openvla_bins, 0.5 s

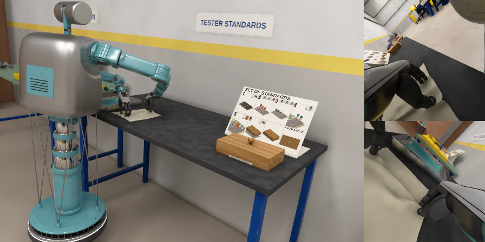R -218 -72 1947, -8 95 30, -66 -28 70, 1, tips 16 40 123, 22 54 125, 4 56 124. L -367 -47 1817, -7 95 29, -66 -27 71, 48, tips 15 -15 124, 21 -78 125, 4 -79 125. Base. Camera 548, 8 -95 -30

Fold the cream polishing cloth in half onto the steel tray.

128 128 128 128 128 128 0 128 128 128 128 128 128 128 128 128 127 131 132 128 128 128 128 128 128 129 128 128 128 128 128 128 128 128 128
